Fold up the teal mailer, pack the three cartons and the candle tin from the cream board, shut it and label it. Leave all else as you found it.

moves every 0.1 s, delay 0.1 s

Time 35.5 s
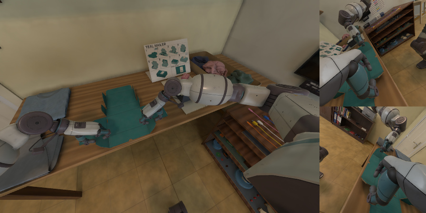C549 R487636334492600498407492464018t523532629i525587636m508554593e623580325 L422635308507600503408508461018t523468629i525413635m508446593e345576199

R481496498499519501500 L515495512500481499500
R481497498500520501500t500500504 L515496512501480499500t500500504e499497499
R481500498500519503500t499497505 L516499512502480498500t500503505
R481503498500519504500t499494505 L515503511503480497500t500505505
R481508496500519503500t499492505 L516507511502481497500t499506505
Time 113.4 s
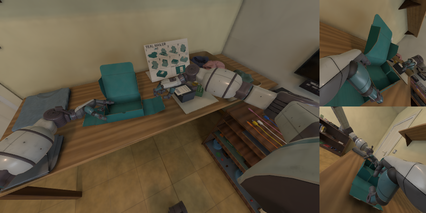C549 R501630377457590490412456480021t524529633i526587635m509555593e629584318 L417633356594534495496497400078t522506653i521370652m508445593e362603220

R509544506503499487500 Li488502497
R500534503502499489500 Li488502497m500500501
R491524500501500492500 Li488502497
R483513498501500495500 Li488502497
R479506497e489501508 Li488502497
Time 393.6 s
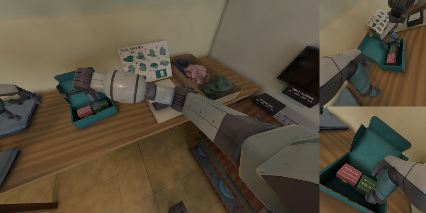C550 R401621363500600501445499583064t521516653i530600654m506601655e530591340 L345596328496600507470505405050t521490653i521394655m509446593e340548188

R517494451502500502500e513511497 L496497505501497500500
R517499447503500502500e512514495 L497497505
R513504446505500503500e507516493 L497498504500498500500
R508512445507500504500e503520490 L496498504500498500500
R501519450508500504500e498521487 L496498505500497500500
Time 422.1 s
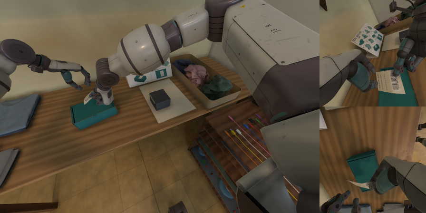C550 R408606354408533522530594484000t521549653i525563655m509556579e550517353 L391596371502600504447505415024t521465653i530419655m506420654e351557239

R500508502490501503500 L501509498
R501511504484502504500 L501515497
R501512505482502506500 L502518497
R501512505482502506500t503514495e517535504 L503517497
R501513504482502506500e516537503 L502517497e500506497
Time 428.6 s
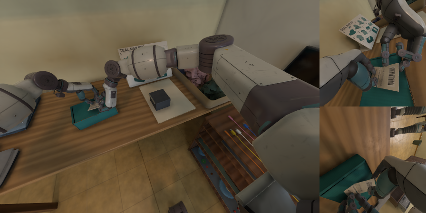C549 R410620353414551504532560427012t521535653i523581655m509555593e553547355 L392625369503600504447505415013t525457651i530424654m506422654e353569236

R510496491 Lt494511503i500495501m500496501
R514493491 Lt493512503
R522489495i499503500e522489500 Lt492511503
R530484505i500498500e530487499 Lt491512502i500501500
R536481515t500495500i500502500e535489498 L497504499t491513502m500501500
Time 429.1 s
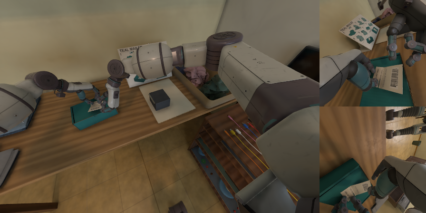C549 R418616350414551505532561427014t521535653i523584655m509555593e562544355 L393625370503600504447505415021t524460653i530419655m506419655e352569237

R539481523t500491500i499505500e539492496 L497491498
R540481528t500488500i499509500e539493495 L503484490t493512502
R541480529t500488500i499510500e536493494 L515484476t500501500
R534484522t500489500i499511500e527495495 L520499470t504494499
R518490512t500489500i499511500 L512511481t505492499
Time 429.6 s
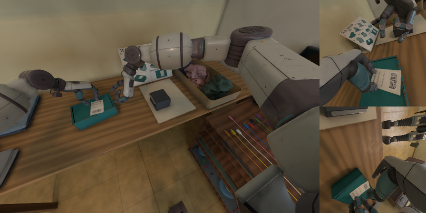C550 R438606362414551504532560427035t521520653i521596655m509555593e581540352 L397620362502600505447505415030t517470654i530420654m506420654e350567230

Rt500489500i500511500 L503518494t504494499
Rt500491500i500509500 L499517501
L499511502
hold
L501501500
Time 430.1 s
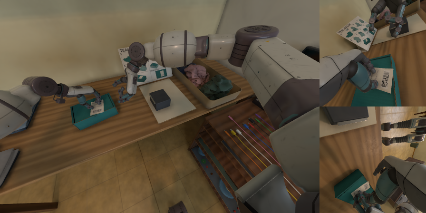C549 R439606363414551504532560427052t521509653i521608655m509555593e582540352 L398625360502600504447505415025t521465653i530420654m506420654e350569229

Rt500499500 L500492500t500499500
R499501501 L505487493t501499500
L514488478e492492483
L518498473e493496481
L511508483e497501488
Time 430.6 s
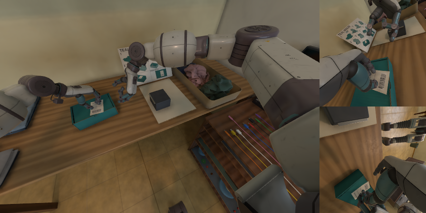C550 R440606363414551504532560427054t521507653i521608655m509555593e582539352 L402621355502600504447505415024t521464653i530420654m506420654e349567226

L503513496
L499515501
L500510501
L500507500
L500499500t499500500
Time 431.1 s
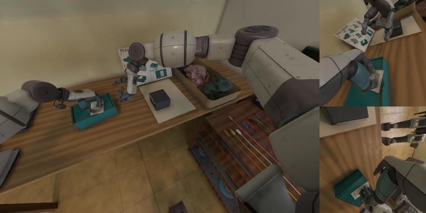C550 R439606363414551504532560427054t521507653i521608655m509555593e582540352 L403625353502600504447505415024t522464653i530420654m506420654e348568223

L500485501
L493472495t500506500i500496500m500496500
L480464482t500508500i500493500m500493500
L470465470t500511500i500490500m500490500e487480465
L466465466t500511500i500489500m500489500e487478461
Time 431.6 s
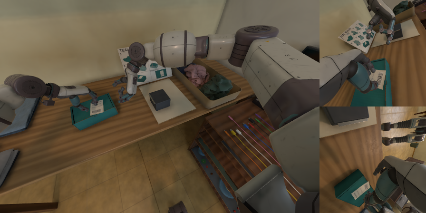C550 R439606363414551504532560427054t521507653i521608655m509555593e582540352 L397613346502600505447505415038t521471653i530413655m506413654e345563215

L466466467t500511500i500489500m500489500
L466468468t500511500i500489500m500489500
L474474476t500510500i500491500m500491500
L486485487
hold
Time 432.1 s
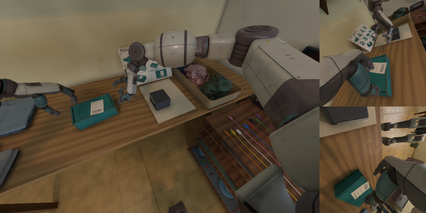C550 R440605363414551504532560427054t521507653i521608655m509555593e582540352 L384599333502600505447506415067t521486653i530398655m506398655e341556201

hold
hold
L505506510500502500500t500496500i500502500m500502500
L511510518500504500500t500492500i500505500m500505500
L515514524500505500500t500489500i500509500m500509500
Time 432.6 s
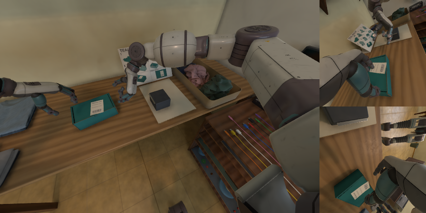C549 R440605363414551504532560427054t521507653i521608655m509555593e582540353 L385601337503600504445505417065t521484653i530399655m506399655e342557205

L514514526500505500500t500489500i500511500m500510500e505506528
L514514525500505500500t500490500i500511500m500511500
L514513524500504500500t500491500i500511500m500511500
L514513523500504500500t501500500i500502500m500501500
L514514523500504500500t501490498i500508499m500504499
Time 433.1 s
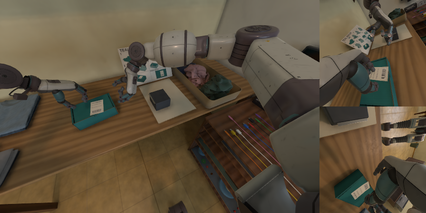C550 R440605363414551504532560427054t521507653i521608655m509555593e582539352 L392607347503600504439505421036t521471653i530414655m506414655e344560216

L514513524500505501500t500501500i500502500m500503500
L514514524500505501500t500497500
L512514521500504500500t500496500i500503500m500502500
L510516517500503500500t501483496i499511497m500505498
L506517511t500500501i500499500m499500500
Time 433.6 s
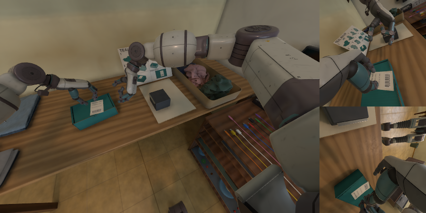C550 R440605363414551504532560427054t521507653i521608655m509555593e582539352 L398614359503600503433504426027t522466653i530419654m506417654e349565230

L503519505i500496501m500499501e504507505
L501520501t499509502e502506500
L500519500501500500500e501505499
L500517500
L499513500
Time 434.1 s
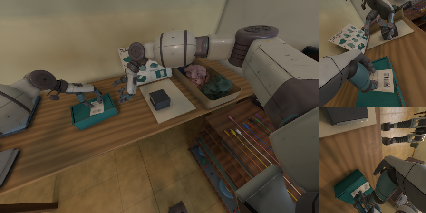C550 R440606363414551504532560427054t521507653i521608655m509555593e582540352 L399623361503600503432504427030t521467653i530417655m506417655e352569233

L500508500
hold
L499504501500498500500
L497504503500495500500
L496504503500494500500
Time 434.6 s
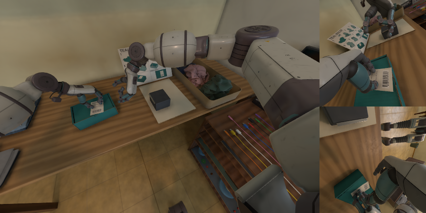C550 R439606363414551504532560427054t521507653i521608655m509555593e582540352 L399625362503600503434504425030t522467653i530417655m506417655e352570233

L495504503500494500500
L495504504501494500500
L495504504501493500500t497500501
L495504504501493500500
L495504504500494500500t496500500
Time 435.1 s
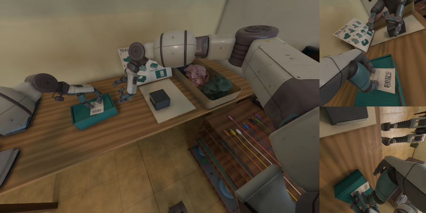C550 R439605363414551504532560427054t521507653i521608655m509555593e582540352 L397625363502600503442504418030t524467654i530417655m506417655e351569233

L495505504500494500500t495500500
L495505504501494500500t494500500
hold
Lt494500499
Lt494500499
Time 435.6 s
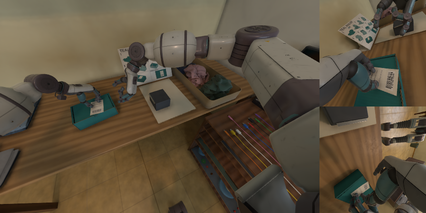C549 R439605363414551504532560427054t521507653i521608655m509555593e582540352 L396625364502600503450504414029t523467654i530417655m506417655e351569232

hold
Lt494501500
R499502498503500500500t500504500i500498500 L497499499
R497503494508499500500t500508500i500495500 L493488495t495501500
R496505490511499500500t500511500i500491500 L484483484e490488480
R497505488513500501500t500511500i500490500 L473487469t503500500
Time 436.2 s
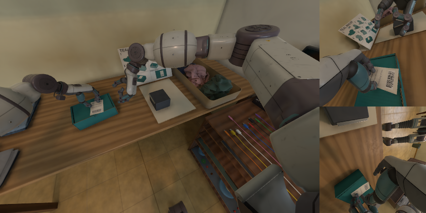C550 R439606361414550507533565431047t521513653i521605655m509555593e582538352 L394622363502600504450504414030t517467653i530417655m506417655e349566228

R498505487513500501500t500511500i500489500 L466498460t504500500
R497505487514500501500t500509500i501489500 L468507462t504500500
R496505488513500500500t500509500i501489500e498485500 L478512474
R497507489513500500500t500509500i501489500e496484500 L489518488
R497505490513500501500t500509500i501489500e494485501 L498515498
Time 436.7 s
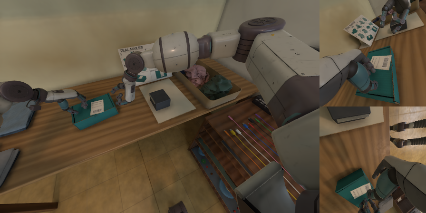C549 R438609357413547517532578446026t521526653i522589655m509555593e582534352 L381623348502600505450505414030t521467653i530417655m506417655e345566214

R498507489513499501500t500510500i501494500 L501510500499500500500e500504502
R498507488513499500500t500505500i501494500
R495502490513500500500t500503500
R496509488512500500500t500499500i500498500 Lt502499501
R496508488513500501500t501505499i501495499m500499499
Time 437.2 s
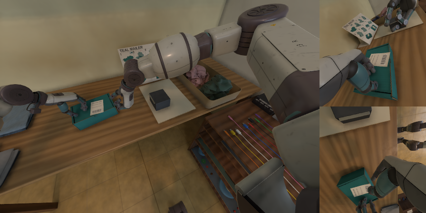C550 R436611351412540526531589466009t521537653i524578655m509555593e578528353 L380625347502600504450504414030t520468653i530417655m506417655e345566213

R496508489513501501500t500501500i500499500m500499500
R495510489512502501500t500501500i500498500 Lt502500500
R491513489510504501500t500500501i500502500
R488516488508506502500t500501500i500501500
R484520489506508503500 Lt502500500
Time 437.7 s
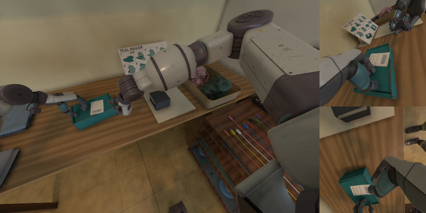C549 R433615346412532535528595485006t521539653i524575655m509554593e572533354 L380625347502600503450504414030t521467653i530417655m506417655e345566213

R482523489504510504500
R480526489503512504500 Lt502501500
R480526488503513504500
R480523492502511503500
R482517498501507502500 Lt503500501
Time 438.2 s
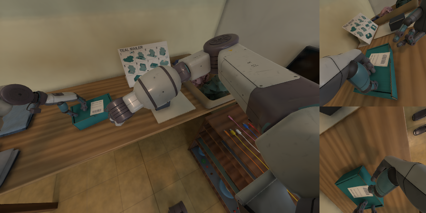C550 R425625341418524552520597488005t522540653i524576655m509554593e557550355 L380625347502600503450504414030t521467653i530417655m506417655e345566213

R484510505
R485506507500501501500
R489503508
R494502505
hold
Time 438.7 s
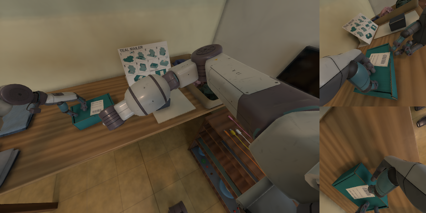C550 R417630342421521557517598487005t522540653i524576655m509554593e549556354 L380625347502600503450504414030t521467653i530417655m506417655e345566213

hold
hold
R498498504
R496496508
R496494508
R497494505 Lt503501500
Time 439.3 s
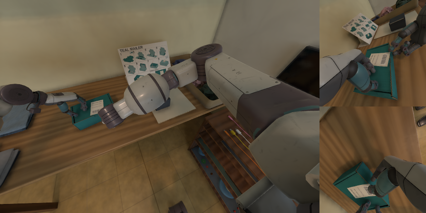C550 R416629344421521557517598487005t522540653i524576655m509554593e548555354 L380625347502600503450504414030t521467653i530417655m506417655e345566213

R498493503
R499493502
R499494502
R499495502i500497499
R499495502
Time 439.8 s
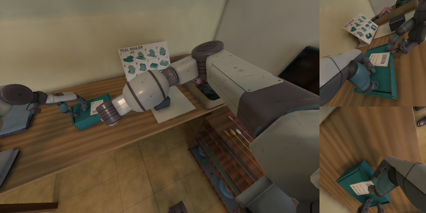C550 R415626345421521557517598487006t522540653i523578655m509554593e548553354 L380625347502600503450504414030t521467653i530417655m506417655e345566213

R498495502
R497495503i500497499
R497495504
R496496505i500499500
R496497504
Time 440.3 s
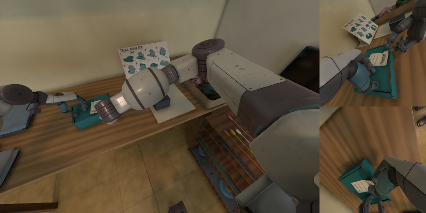C550 R415623346421521557517598487004t522540653i524575654m509554593e548551354 L380625347502600504450504414030t521467653i530417655m506417655e345566213

Ri500501500
R499500501i500501500
hold
hold
R498500503497500495500
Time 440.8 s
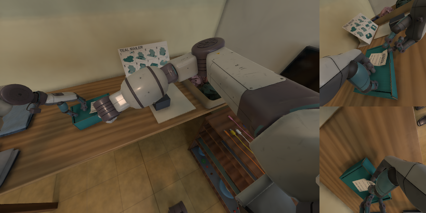C550 R414622347421521557517598487005t522540653i524576654m509554593e548550354 L380625347502600503450504414030t521467653i530417655m506417655e345566213

R495499504493500490500
R492497505491500488500
R492498505491500488500
R492498506491500488500 Lt502501501
R492497506491500488500
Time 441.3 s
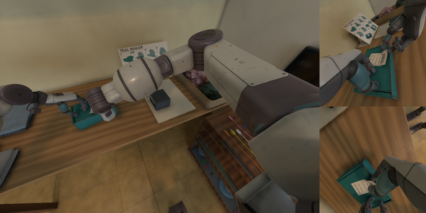C550 R412623348425538554531593478005t522540653i524576655m509554593e542543354 L380625347502600503450504414030t522467653i530417655m506417655e345566214

R493498506492500489500
R494499504493500491500
R496501502496500494500e489493498
R498500501
Lt502502501
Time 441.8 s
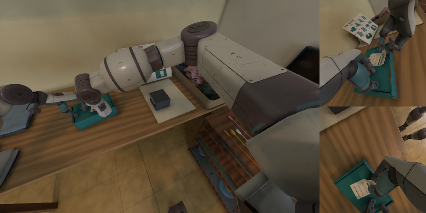C550 R409623350433556548545583467005t522540653i524576655m509554593e534538353 L380625347502600503450504414029t521467653i530417655m506417655e345566213

hold
hold
R499502501t500503500i500498500 Lt502502500
R498504501t500504500i500497500
Rt500504500i501496500
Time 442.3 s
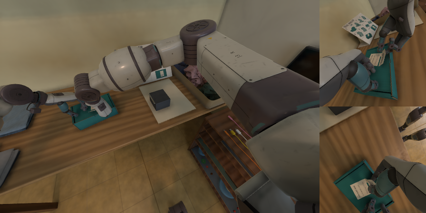C550 R409623350433556549546583467004t522540653i524576655m509554593e534537353 L380625347502600503450504414030t521467654i530417655m506417655e345566214

R499502501t500504500i501496500
Rt499504500i500496500
Rt500504500i500496500
Rt500504500i500496500
Rt500504500i500496500
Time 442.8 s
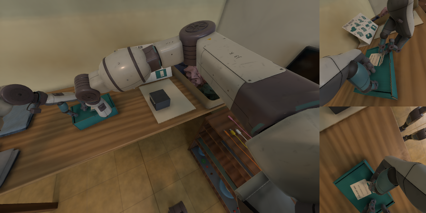C550 R409623350433556549546583467000t521547653i524570655m509554593e533538353 L380626347502600503450504414030t521467653i530417655m506417655e345566213

Rt500499500i501496500
Rt500503499i500497499
Rt501510496i502491496m500500497
Rt502517494i503486494m500499496
Ri503485494
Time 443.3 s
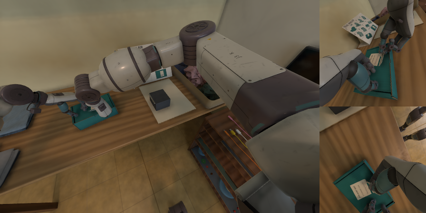C550 R409624350433556549546583467000t522548653i525568655m509554592e533538353 L380626347502600503450504414030t521467653i530417655m506417655e345566213

Rm500500496
Rm500500496
Rm500500496
Rm500500496
Rm500500496
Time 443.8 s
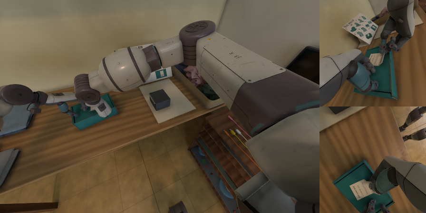C550 R409623350433556548546583467000t522550652i526567654m509553586e533538353 L380626347502600504450504414030t521467653i530417655m506417655e345566214

Rm500500496
R499498503498500498500
R497494506496500495500m500501498
R496491508495501493500
R495490509494500492500
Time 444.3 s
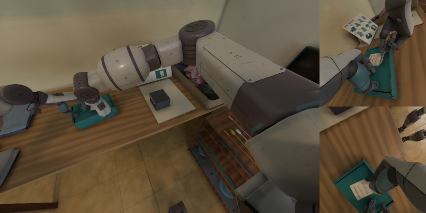C550 R409623351435560547548580465000t522551652i526566654m509554580e532537353 L380626347502600504450504414030t521467653i530417655m506417655e345566214

R495490508494500492500t502507498i501492497m500502498
R496490508495500493500t502503499i500496498
R496491507496500494500
R496491508496500494500
R497492507497500496500
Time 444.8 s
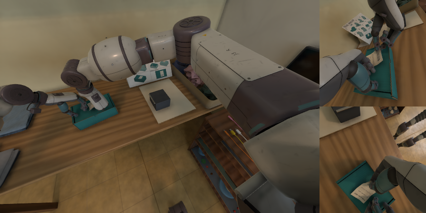C550 R407617355444572541558569458000t521551652i525567654m509556578e525534351 L380626347502600503450504414030t521467653i530417655m506417655e345566213

R498496504498500498500e496496499
Re497495499 Lt502502501
hold
hold
R500504501495505504500 L501494500
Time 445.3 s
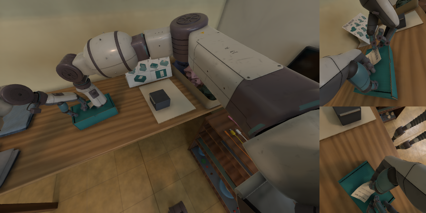C550 R407616356446574539560567456000t521551652i525567654m509556578e524532351 L380626347502600504450504414030t522467653i530417655m506417655e345566214

R500505503490509508500 L502484502500499499500
R501506504486511511500t502504499i501494498 L507477509501495500500t500501500
R501506503486511511500t502506499i501492498 L514480516501491500500t499499500
R502507502487509509500t502508498i501491497 L520485522500487500500
R502509502489507506500t503509497i502489496 L521489525500485500500
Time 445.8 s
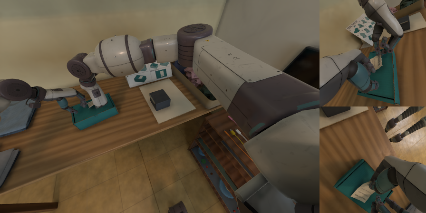C550 R406618356442574535545565438000t521551652i525567654m509556578e531540353 L383619350502600504455505411031t523469654i530417655m506417655e345564215

R501511500491504501500t503510496 L521489526500485500500
R501512498492502498500i502488496 L520490524501486500500e505496523
R500508497495500498500e496504499 L513494516501491501500
hold
hold
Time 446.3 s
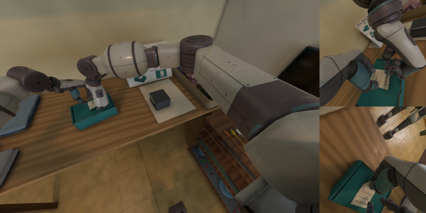C550 R407623356443577527539555426000t522551652i525566654m509556578e534546352 L393614362501600504477504403030t522468654i530417655m506417655e348562226

L500501498500500500500
hold
hold
R500501499498502499500 L502509503
R499501498496503497500 L504518505
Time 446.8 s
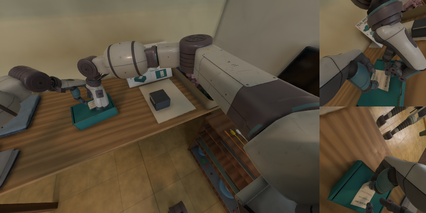C550 R407623356442577527539555426000t522551652i525566654m509556578e534546353 L393614362501600504477504403030t522468654i530417655m506417655e347562226

R498502498495504496500 L505523506
R497502498495504497500 L504520505
R498501498496503498500 L503516504
L503513502
Rt503512496 L502509501
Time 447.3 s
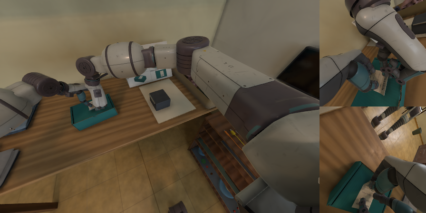C550 R407624355448582525537548420000t522551652i525566654m509556578e531548352 L395623364501600504477504403030t522468654i530417655m506417655e349567229

L501507500
L500506500
Rt503513496i502487495 L499507500t499499499
hold
hold
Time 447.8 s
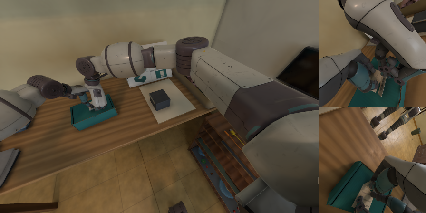C549 R407624355448582525537547420000t522551652i525566654m509556578e530548352 L395625365501600504477504403030t522468653i530417655m506417655e350568230

Lt498499500
L500507500
hold
L499508500
L499510500t498498500m500499500
